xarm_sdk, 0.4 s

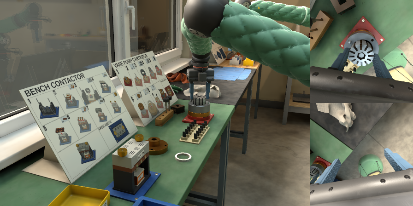R 756 -248 281, 0 1 -100, -32 -95 0, 110. L 736 144 109, 0 0 -100, -68 -74 0, 58. Camera 51 1210 474, 63 -71 -30, -75 -66 -1
right.set_servo_cartesian([756.2, -248.4, 280.7, -179.7, 0.3, -18.9])
right.set_gripper_position(850)
left.set_servo_cartesian([736.3, 143.8, 108.6, -179.8, 0.1, -42.6])
left.set_gripper_position(451)

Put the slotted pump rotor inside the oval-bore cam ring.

right.set_servo_cartesian([756.1, -248.3, 280.5, -179.8, 0.3, -18.9])
left.set_servo_cartesian([736.0, 143.6, 99.7, -179.9, 0.1, -42.7])
left.set_gripper_position(375)
